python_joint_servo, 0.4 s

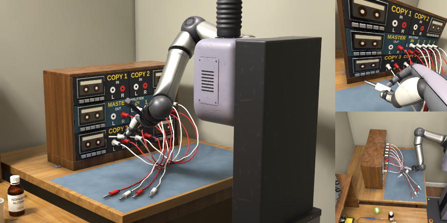R joints 111 8 42 125 35 83 14, 463 13 942, 53 38 -76, 68 -73 11, 1, tips 13 30 104, 13 50 105, 6 38 53, -9 35 48. Torso joints 824. Base. Camera -802 1023 1334, 71 -68 -19, -69 -72 0
arm.servo_j([1.931, 0.147, 0.735, 2.179, 0.609, 1.454, 0.247])
arm.gripper.move(0.001)
arm.move_thumb(0.013, 0.030, 0.104)
arm.move_index(0.013, 0.050, 0.105)
arm.move_middle(0.006, 0.038, 0.053)
arm.move_ring(-0.009, 0.035, 0.048)
torso.move(0.824)
base.move(0.000, 0.000, 0.000)

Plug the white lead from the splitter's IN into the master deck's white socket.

arm.servo_j([1.922, 0.148, 0.862, 1.924, 1.025, 1.720, 0.247])
arm.gripper.move(0.000)
arm.move_thumb(0.016, 0.049, 0.096)
arm.move_index(0.016, 0.032, 0.097)
arm.move_ring(-0.009, 0.036, 0.047)
